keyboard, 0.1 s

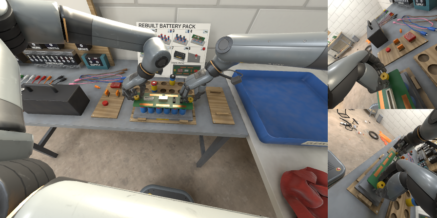R 120 390 367, 0 100 1, -100 0 -7, 20, tips 16 29 124, 25 65 125, 6 65 125, -13 42 57. L -125 388 384, 1 100 -1, 100 -1 7, 20, tips 17 -27 123, 25 -64 125, 6 -63 124, -13 -42 57. Base. Head 9 52. Camera 495, 0 78 62, 100 0 0

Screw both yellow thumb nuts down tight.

R> q10 z2 thumb 0 -2 0 index 0 2 0 middle 0 2 0 L> w1 q10 z3 thumb 0 1 0 index 0 -2 0
